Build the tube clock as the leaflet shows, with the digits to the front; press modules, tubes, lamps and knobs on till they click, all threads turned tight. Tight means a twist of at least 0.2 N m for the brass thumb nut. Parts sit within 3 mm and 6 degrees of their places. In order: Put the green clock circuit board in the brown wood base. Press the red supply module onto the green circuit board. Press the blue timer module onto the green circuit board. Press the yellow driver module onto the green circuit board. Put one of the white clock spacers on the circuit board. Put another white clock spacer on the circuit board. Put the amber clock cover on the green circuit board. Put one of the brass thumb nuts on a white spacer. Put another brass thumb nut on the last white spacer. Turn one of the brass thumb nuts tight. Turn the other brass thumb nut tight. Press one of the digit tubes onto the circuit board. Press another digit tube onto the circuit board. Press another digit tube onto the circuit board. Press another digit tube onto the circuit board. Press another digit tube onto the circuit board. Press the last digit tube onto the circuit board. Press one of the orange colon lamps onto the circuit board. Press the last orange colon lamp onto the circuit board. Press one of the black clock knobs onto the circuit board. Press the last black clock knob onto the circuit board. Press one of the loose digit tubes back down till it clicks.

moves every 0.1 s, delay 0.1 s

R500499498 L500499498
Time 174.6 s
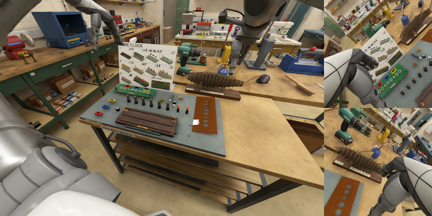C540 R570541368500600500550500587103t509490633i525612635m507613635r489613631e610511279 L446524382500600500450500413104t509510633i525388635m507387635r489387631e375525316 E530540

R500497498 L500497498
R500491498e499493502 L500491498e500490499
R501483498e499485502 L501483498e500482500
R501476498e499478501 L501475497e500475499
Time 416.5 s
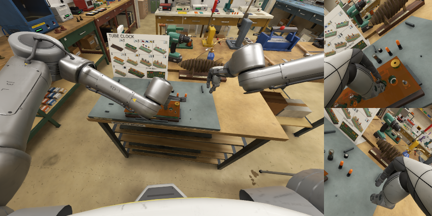C549 R560593364500600500493500600010t515532634i517570635m507547580r489543571e631505293 L505612352503600502491502400004t516464633i517436635m507451568r489453560e415536329 E496550

Lt504467485
Lt502479492i503520492
Lt500496499i500504499
Lt500501500i500499500
hold
Lt500500499
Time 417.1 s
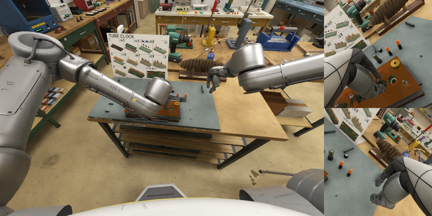C549 R560593364500600500493500600010t515532634i517570635m507547580r489543571e631505293 L505612352503600502491502400007t516465634i517434635m507451568r489453560e415536329 E496550

Lt500501500i500500499
Lt500503500i500497500
hold
L499497499t500503500m500500501r500501501
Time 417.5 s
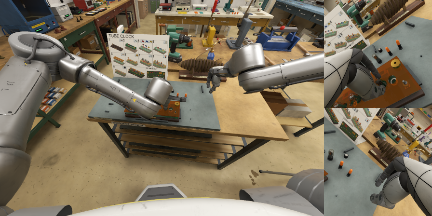C549 R560593364500600500493500600010t515532634i517570635m507547580r489543571e631505293 L505612352502600502491502400010t516468633i517432635m507451568r489453560e415536329 E496550

L499490499m500502504r500502505
L499484499i500499500m499500505r500503507
L499482498m499500505r500502507
L499486498t500500501m500500504r500501505
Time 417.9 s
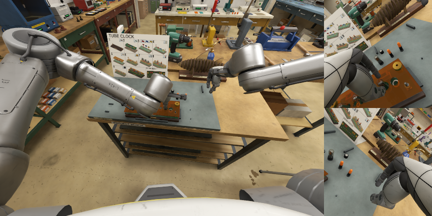C549 R560593364500600500493500600010t515532634i517570635m507547580r489543571e631505293 L505608352503600502491503400013t515470633i517430635m507452572r489456566e415534328 E496550

L499492499i499500500m500500503r500500504
Lm500500502
Lm500500502
Lm500500502
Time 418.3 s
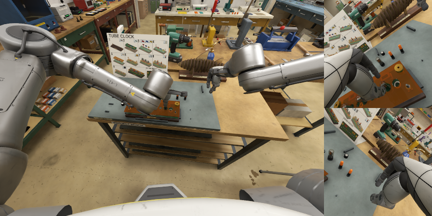C549 R560593364500600500493500600010t515532634i517570635m507547580r489543571e631505293 L505605352502600502491502400013t515470634i516429635m507453576r489456571e414531328 E496550

Lt500497500i500502500m500500504
Lt501495500i501504500
Lt501495500
Lt501495500i500504500
Lt501496500i500504500
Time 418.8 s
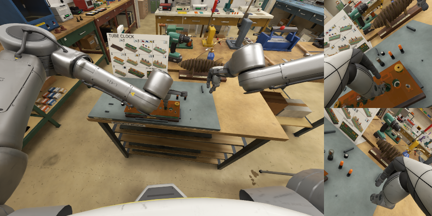C549 R560593364500600500493500600010t515532634i517570635m507547580r489543571e631505293 L505605352502600502491502400007t516465634i517432635m507453580r489456571e414531328 E496550

Lt501496500i500504500
Lt501496500i501504500
Lt501496500i501504500
Lt500496500i500504500
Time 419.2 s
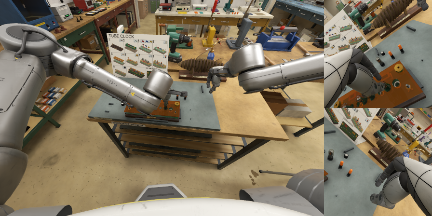C549 R560593364500600500493500600010t515532634i517570635m507547580r489543571e631505293 L505605352502600502491502400000t517460634i517437635m507453580r489456571e414531328 E496550

Lt501496500i500504500
Lt500496500i500504500
Li501505500
Lt500493498i501507498m500500499
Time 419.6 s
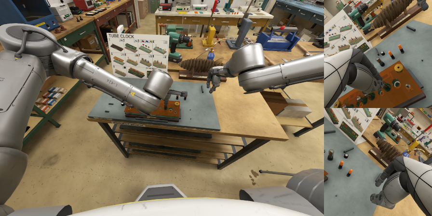C549 R560593364500600500493500600010t515532634i517570635m507547580r489543571e631505293 L505605352502600502491502400000t517456635i517441636m507453580r489456571e414531328 E496550

L499501500499499502500t502480492i503520491m500500497r500500497
L498503500498499503500t502482493i503517493m500500496
L499506499498500502500t501492498i498507498r500500497
L499508499t500493498i494506498m500500497r500500497
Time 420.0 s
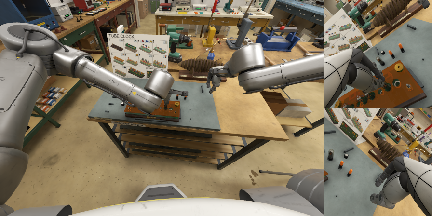C549 R560593364500600500493500600010t515532634i517570635m507547580r489543571e631505293 L504606352500600501492501400000t518453634i525445635m507453577r489456569e416531328 E496550

L498511499t501491497i499509496m500500497r500500497
L497513499t501489496i500510496r500499498e503507501
L496516499t501487496i501511496
L495518500t502486495i502513495
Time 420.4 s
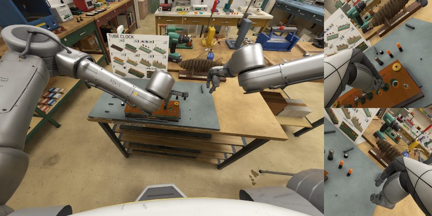C549 R560592365499600500493500600010t515532634i517570635m507547580r489543571e630505294 L505607353500600501491501400000t517456635i518443636m507452574r489456565e416532329 E496550

Lt501485495i502514495
L494515500t502484494i502515494
L494508500t502483493i502517493
L493501500t502481493
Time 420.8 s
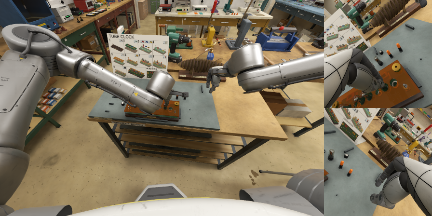C549 R560592365500600500493500600010t515532634i517570635m507547580r489543571e630505295 L505607353501600501491501400000t517456635i518443636m507453573r489455565e416532330 E496550

L493493500t502480492i503519492
L494489499t502479492m500500499r500500499
Lt502479492i501518492
L499496498t502480492
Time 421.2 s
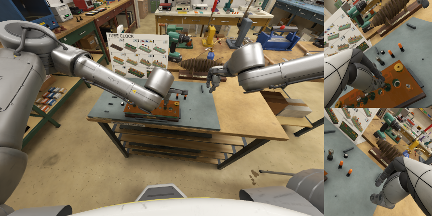C549 R560592364500600500493500600010t515532634i517570635m507547580r489543571e630505293 L504604352500600500492500400000t518453634i526446635m507453573r489455565e415529328 E496550

Lt502480492i496519491m500500499
Lt503478491i502521490r500500499
Lt502478491
Lt503477490i503522490
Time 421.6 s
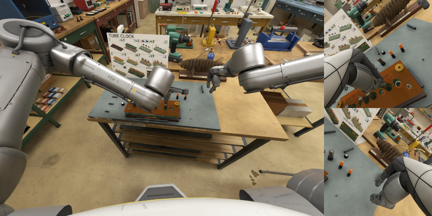C549 R560592364500600500493500600010t515532634i517570635m507547580r489543571e631505293 L504604352500600500492500400000t518454635i519444636m507453572r489455564e415529328 E496550

Lt504478490i504520490m500499498r500499499
Lt503486494i503512495m500500497r500499497
Lt501494497i501504498m500500497
L499500499t501497498i500502499m500499498r500499498
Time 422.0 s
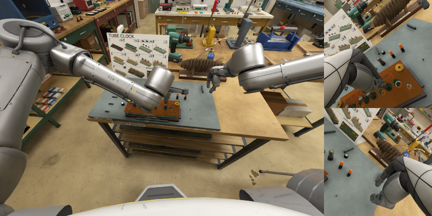C549 R560592364500600500493500600010t515532634i517570635m507547580r489543571e631505293 L504604352500600500492500400000t518455634i519444635m507452570r489454562e415529328 E496550

Li499502499m500500501r500500501
L499499500t501497498m500500503r500501503
L500496506t500501499i500499500m500501504r500501504
L502493515500501500500t499510500i499490501m500501506r500501505
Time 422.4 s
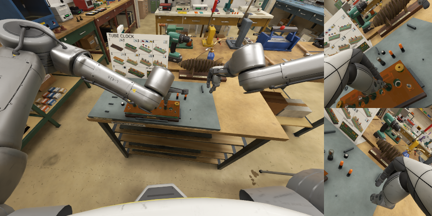C549 R560592364500600500493500600010t515532634i517570635m507547580r489543571e631505293 L504604352500600500492500400000t518456634i518443635m507452570r489454562e415529328 E496550

L503493527500502500500t497517501i498483501m500501508r500501506e503495500
L505495538500502500500i498485500m500500507r500501506e504496501
L506498544501503499500m500500503r500501504e507502502
L506502545501503499500m500500501
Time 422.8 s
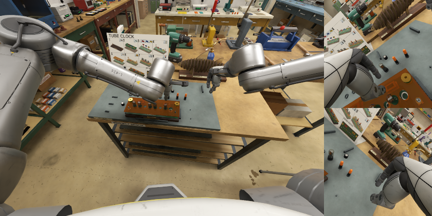C549 R560592364500600500493500600010t515532634i517570635m507547580r489543571e631505293 L506602363499600499490499401014t515470634i517428636m507453579r489456569e417527328 E496550

L506508542501503500500
L505514537501502500500t500499500
L503519524t500499500
L501518512501501499500
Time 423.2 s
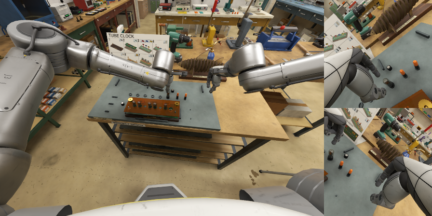C549 R560592364500600500493500600010t515532634i517570635m507547580r489543571e631505293 L509605380499600499486499401018t515473634i516425636m507453580r489457571e421531330 E496550

L500512502
L499504499
Le501498500
hold
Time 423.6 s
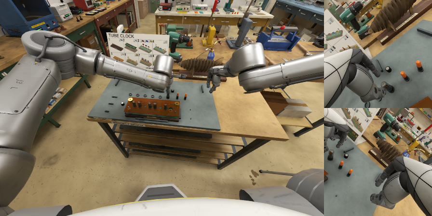C549 R560592364500600500493500600010t515532634i517570635m507547580r489543571e631505293 L509610384500600500485500401017t515472634i516425636m507453580r489457571e422536330 E496550

L499499499
L499500499t500499500
L499502499500497500500
L499505498500495500500
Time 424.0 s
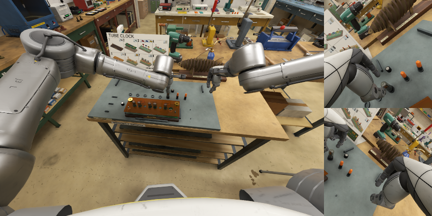C549 R560592364500600500493500600010t515532634i517570635m507547580r489543571e631505293 L509610384500600500485500401017t515472634i516425636m507453580r489457571e422535330 E496550

L499508498500496500500
L499511499
L499512499
L499512499
